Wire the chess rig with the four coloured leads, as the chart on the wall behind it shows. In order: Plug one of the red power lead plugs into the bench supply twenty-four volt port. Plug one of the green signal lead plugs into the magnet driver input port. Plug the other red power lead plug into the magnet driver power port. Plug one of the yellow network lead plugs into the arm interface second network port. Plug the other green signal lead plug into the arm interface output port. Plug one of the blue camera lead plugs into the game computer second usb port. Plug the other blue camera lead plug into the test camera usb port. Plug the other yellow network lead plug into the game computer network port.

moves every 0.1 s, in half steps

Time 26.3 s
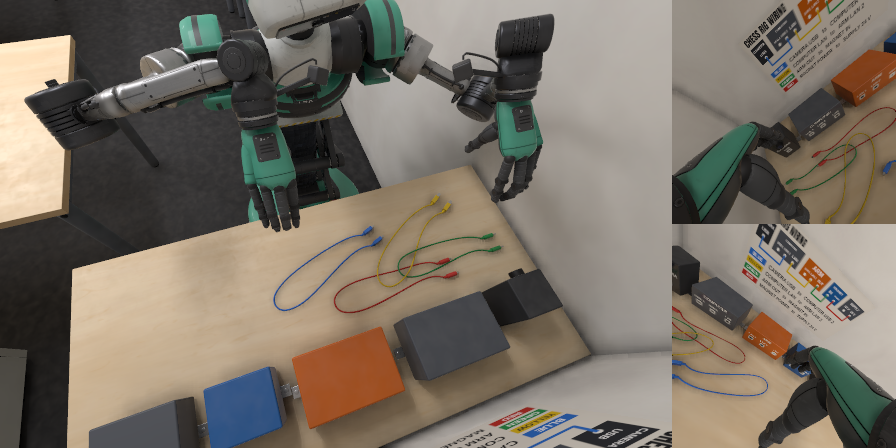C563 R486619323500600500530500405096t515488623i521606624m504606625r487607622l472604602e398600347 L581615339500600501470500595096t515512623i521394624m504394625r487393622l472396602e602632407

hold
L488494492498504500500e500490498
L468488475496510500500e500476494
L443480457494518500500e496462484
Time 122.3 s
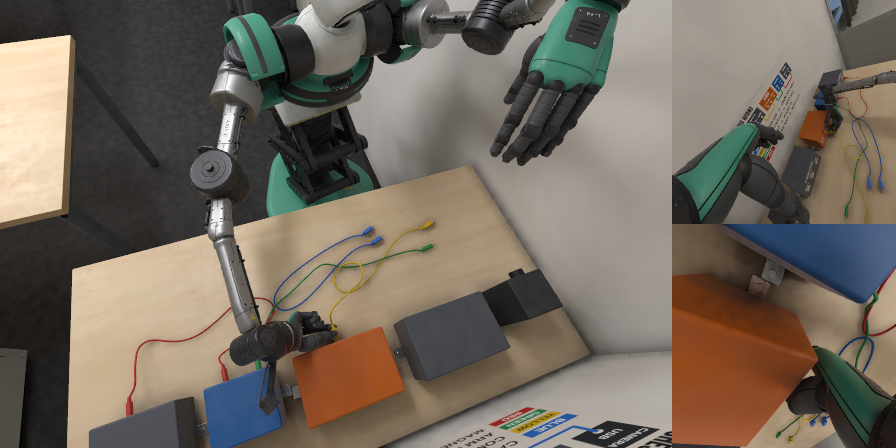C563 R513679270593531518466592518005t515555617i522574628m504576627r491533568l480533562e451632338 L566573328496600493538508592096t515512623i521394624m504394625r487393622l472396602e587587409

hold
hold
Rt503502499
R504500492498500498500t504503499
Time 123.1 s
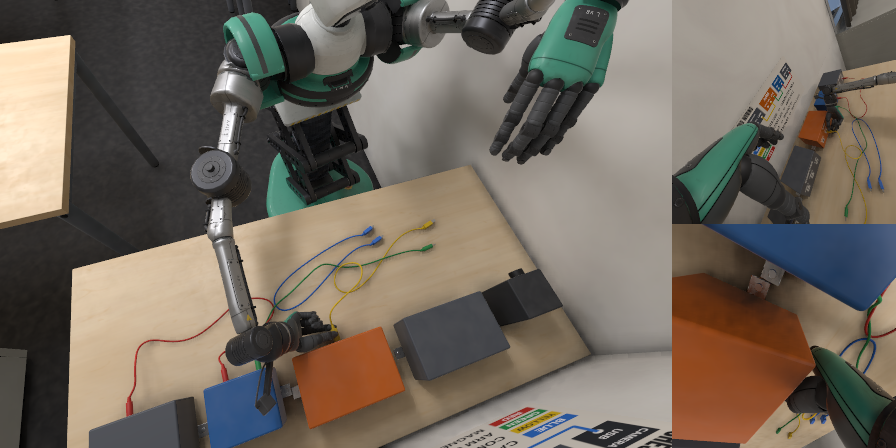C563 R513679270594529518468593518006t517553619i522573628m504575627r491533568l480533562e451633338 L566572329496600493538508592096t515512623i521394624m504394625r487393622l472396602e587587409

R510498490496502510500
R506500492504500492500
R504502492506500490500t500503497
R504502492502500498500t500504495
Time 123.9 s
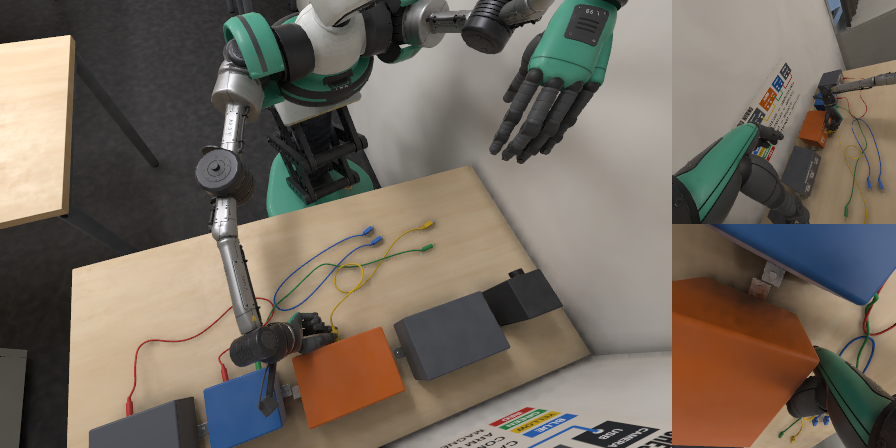C563 R513680269593532516466592519005t517553616i522573627m504574627r491533568l480533562e455632338 L566572329496600493538508592096t515512623i521394624m504394625r487393622l472396602e587587409

hold
hold
R502502498492498498500t501502500
R500502506484498496500t502502500
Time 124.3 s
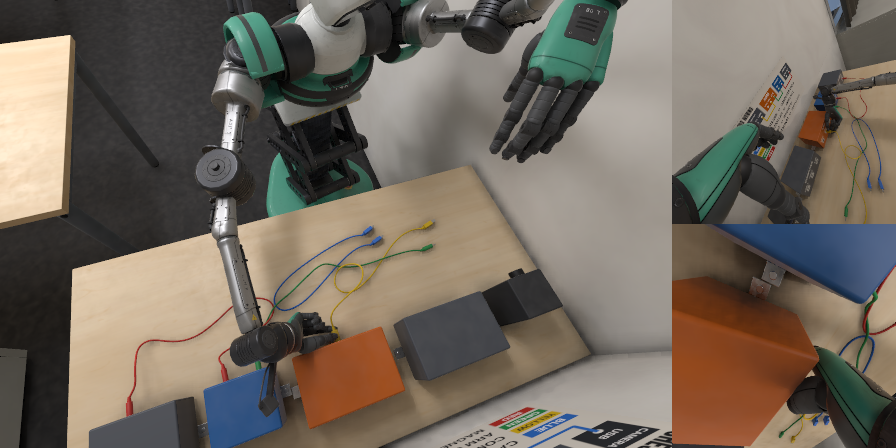C563 R514679269594532515466592517005t517555617i522574628m504576627r491533568l480533562e452632338 L566572329496600493538508592096t515512623i521394624m504394625r487393622l472396602e587587409

R498500512482496494500t503503499
R498498516484496494500t504506498
R500498514490498496500t504509496
Rt503512494m500493498
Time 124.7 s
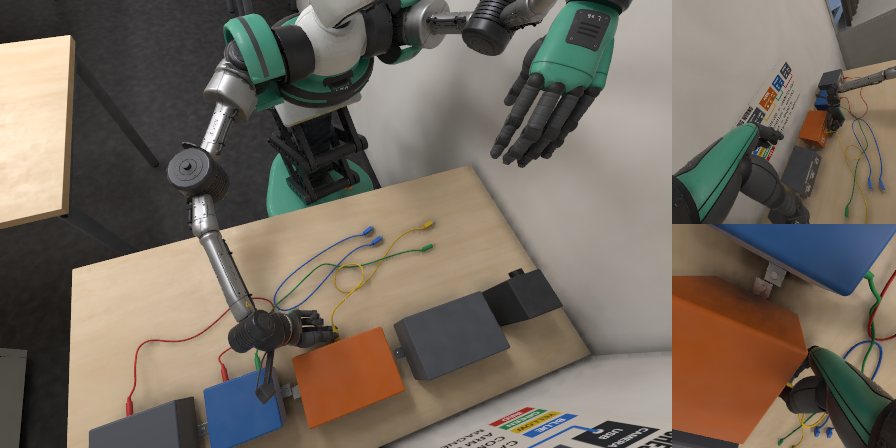C563 R513679270595530513469595507005t520553619i522573628m505573627r491533568l480533562e439634340 L566573328496600493538508592096t515512623i521394624m504394625r487393622l472396602e587587409

hold
hold
Rt496493503i500507500m500508500
Rt493488505i501513500m501513500
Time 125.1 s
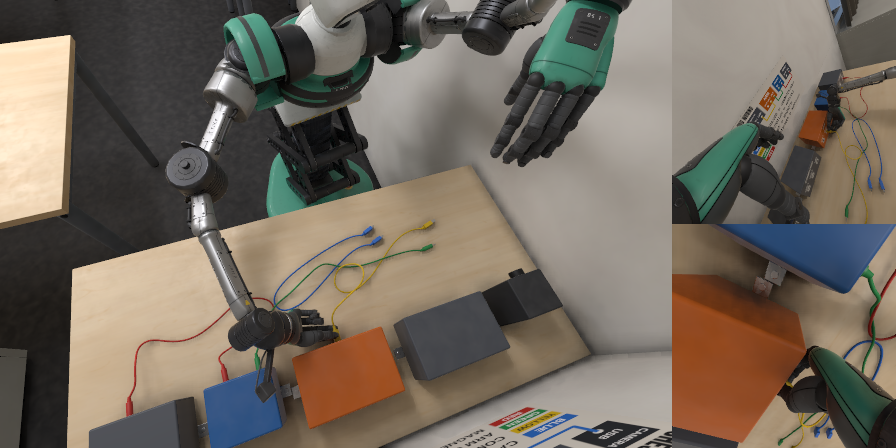C563 R513679271595530513470595506005t521554619i523574628m505573627r491533568l480533562e439634341 L566573328496600493538508592096t515512623i521394624m504394625r487393622l472396602e587587409

Rt490483506i500516499m501513499
Rt494490503i500509499
Rt501502499i499499499m499500499
Rt504508497i499496499m498496500
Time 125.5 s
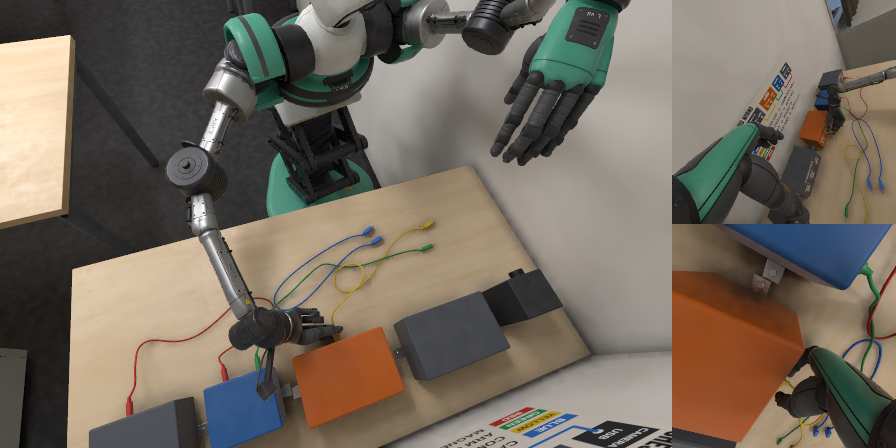C563 R513679271595530513469595507032t513540624i523587627m506586626r491533568l480533562e439634341 L566573328496600493538508592096t515512623i521394624m504394625r487393622l472396602e587587409

Rt504508497i499496499m498496500
Rt502505498i499498499
Rm500499499
hold
hold
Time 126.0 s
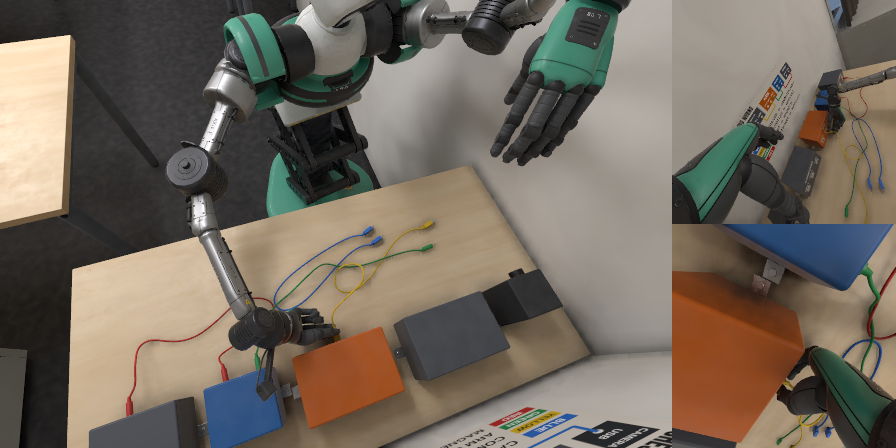C563 R513679271595530514469595507019t517549621i521583626m504581625r491533568l480533562e439634341 L566573328496600493538508592096t515512623i521394624m504394625r487393622l472396602e587587409

R476488506
R452474515
R437448537
R441432557
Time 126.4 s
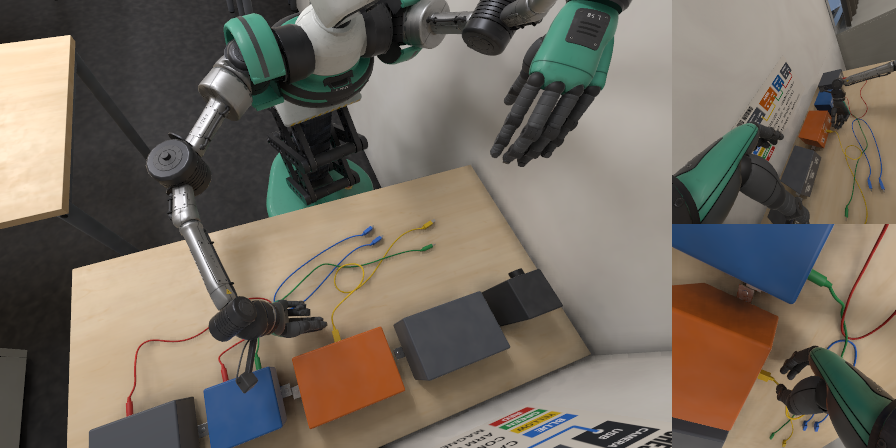C563 R504673276595530513469595507019t517549621i521583626m504581625r491533568l480533562e430632343 L566573328496600493538508592096t515512623i521394624m504394625r487393622l472396602e587587409

R455434559
R471448548
R488472528
hold
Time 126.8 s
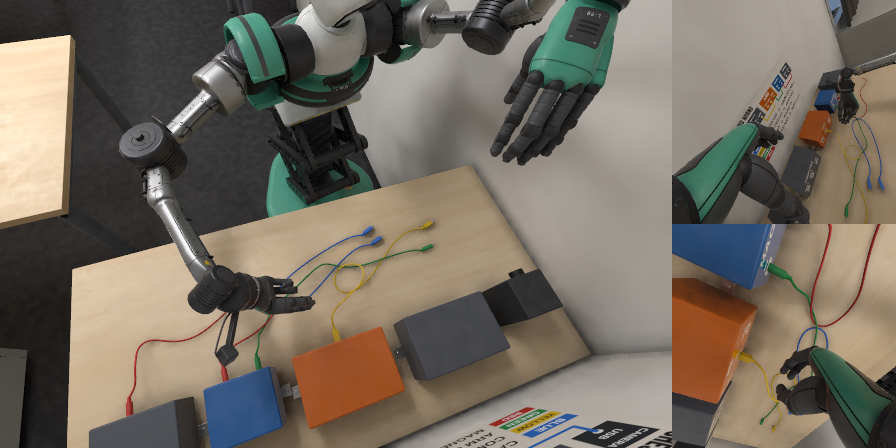C563 R499664284595530513469595507019t517549621i521583626m504581625r491533568l480533562e417628350 L566573328496600493538508592096t515512623i521394624m504394625r487393622l472396602e587587409

hold
hold
hold
R516498508496488508500t499474502i494501490m501467474r499507498l499506497e514490490
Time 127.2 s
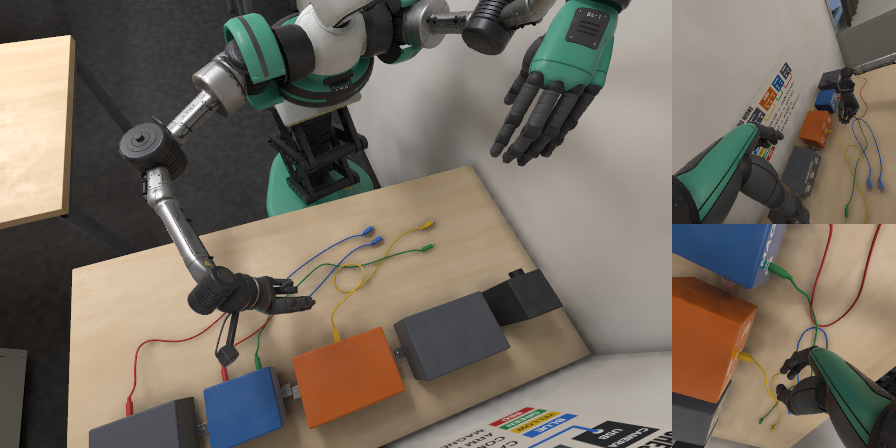C563 R499664284594530514469595507019t517548621i521583625m504581625r491533568l480534562e417628350 L566573328496600493538508592096t515512623i521394624m504394625r487393622l472396602e587587409

R536500517490476516500t499468496i495496482m502462449
R558500527484464524500t499470486i496495483
R571504535480456528500i499492491r500502500l500501500
R577506537476452530500t499496489i500490498
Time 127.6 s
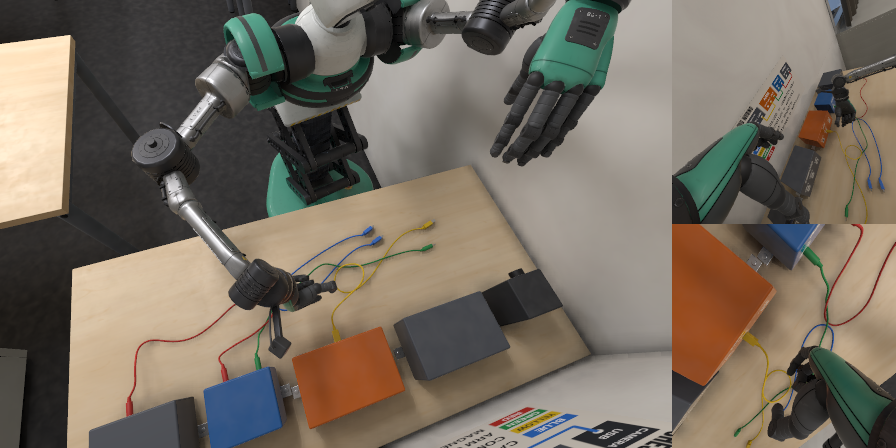C563 R510665291582548533455588485028t516517609i516575608m506544575r490540566l479539559e425626345 L566573328496600493538508592096t515512623i521394624m504394625r487393622l472396602e587587409

R579506539472452528500t500506496i501489500
R579506539468452525500t501509499i501495500
R579508541468450523500
R579510541466450519500t500504498i501495497m500500499r500500499l500500499
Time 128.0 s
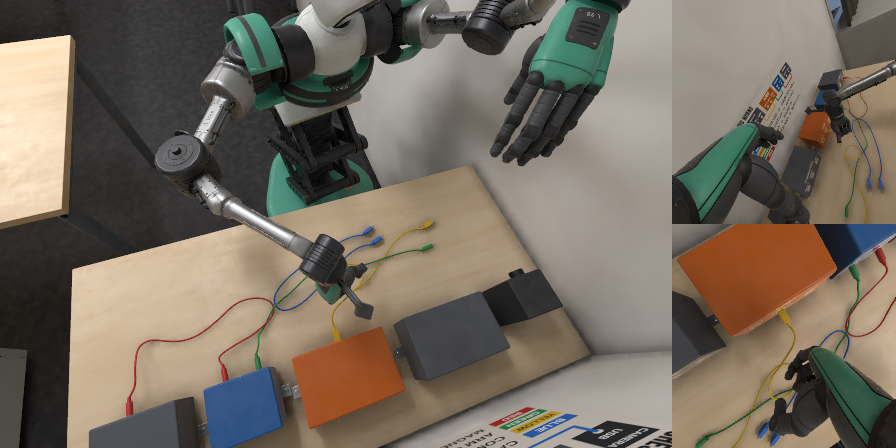C563 R525668299558569545452573451016t517525607i517568608m506543574r490540566l479539560e438625340 L566573328496600493538508592096t515512623i521394624m504394625r487393622l472396602e587587409

R579514543464452515500t500496500i500498500m500500501r500500501l501500500
R579516545462452511500t500501499i500498500m500500501r500500501l501500500
R577518545462452507500t501503500m500500501r500500501l500500501
R575520545460450503500e538494495
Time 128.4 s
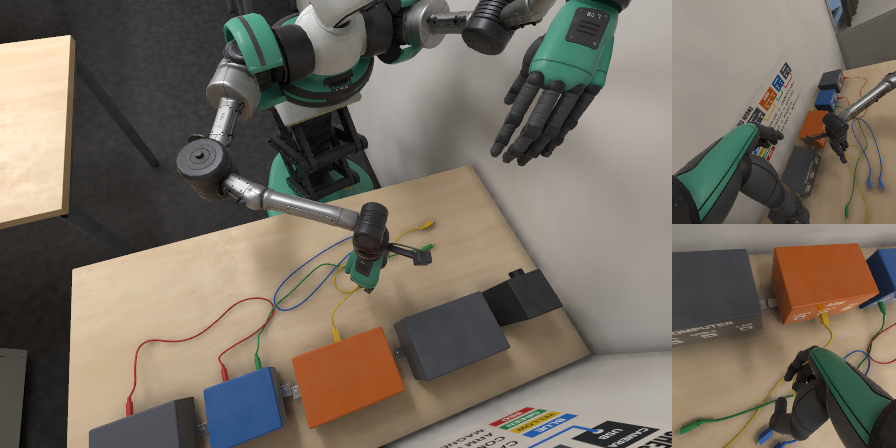C563 R538672306539582542466555423014t517525606i518566607m506543575r490540566l479539560e448624338 L566573328496600493538508592096t515512623i521394624m504394625r487393622l472396602e587587409

R575522545460450499500t500504499i501495499m500500499r500500499l500500499
R575524547460452495500t501510496i502488495m500500497r500500497l500500497
R575528547462452491500t500500501i500501500m499500500r500501500l501500500
R573530545462452487500t500498501m500500501r500500501l500500501
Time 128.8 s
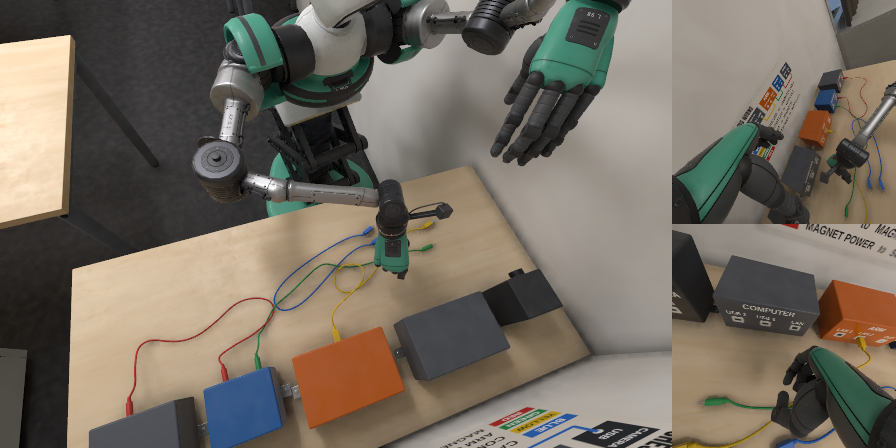C563 R555678316528592527502528404005t518532605i518560606m506543573r490540565l479539559e455625337 L566573328496600493538508592096t515512623i521394624m504394625r487393622l472396602e587587409

R571530545464452485500
R567530543466454483500
R561530539470458482500
R549526531476464482500
